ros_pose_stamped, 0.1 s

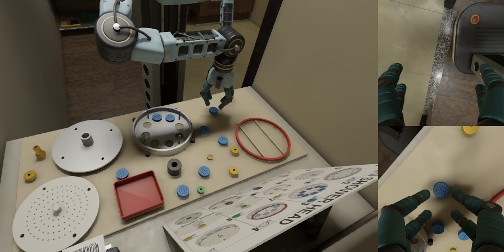R 351 -70 872, 0 0 -100, 80 60 0, 31, tips 18 -23 131, 19 23 131, -19 24 131, -19 -23 131. L -1 310 640, 0 0 -100, 0 -100 0, 112, tips 19 66 131, 19 -66 131, -19 -66 131, -19 66 131. Base. Camera 743 -527 1358, -52 45 -73, 59 80 8
right_pose: {position: {x: 0.3506, y: -0.0698, z: 0.8715}, orientation: {x: -0.450, y: -0.893, z: 0.002, w: 0.001}}
right_gripper: {position: 0.0307}
right_thumb: {thumb_x: 0.0184, thumb_y: -0.0235, thumb_z: 0.1313}
right_index: {index_x: 0.0186, index_y: 0.0235, index_z: 0.1310}
right_middle: {middle_x: -0.0186, middle_y: 0.0235, middle_z: 0.1309}
right_ring: {ring_x: -0.0186, ring_y: -0.0234, ring_z: 0.1310}
left_pose: {position: {x: -0.0005, y: 0.3097, z: 0.6396}, orientation: {x: 1.000, y: 0.000, z: -0.001, w: 0.000}}
left_gripper: {position: 0.1117}
left_thumb: {thumb_x: 0.0186, thumb_y: 0.0661, thumb_z: 0.1310}
left_index: {index_x: 0.0186, index_y: -0.0661, index_z: 0.1310}
left_middle: {middle_x: -0.0186, middle_y: -0.0661, middle_z: 0.1310}
left_ring: {ring_x: -0.0186, ring_y: 0.0661, ring_z: 0.1310}
base: {forward: 0.0000, left: 0.0000, turn_left: 0.000}

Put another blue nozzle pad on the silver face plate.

right_pose: {position: {x: 0.3478, y: -0.0657, z: 0.8472}, orientation: {x: -0.449, y: -0.893, z: 0.002, w: 0.001}}
right_gripper: {position: 0.0313}
right_thumb: {thumb_x: 0.0189, thumb_y: -0.0236, thumb_z: 0.1312}
right_index: {index_x: 0.0186, index_y: 0.0237, index_z: 0.1315}
right_middle: {middle_x: -0.0186, middle_y: 0.0232, middle_z: 0.1305}
right_ring: {ring_x: -0.0186, ring_y: -0.0233, ring_z: 0.1314}
base: {forward: -0.0001, left: 0.0000, turn_left: 0.000}
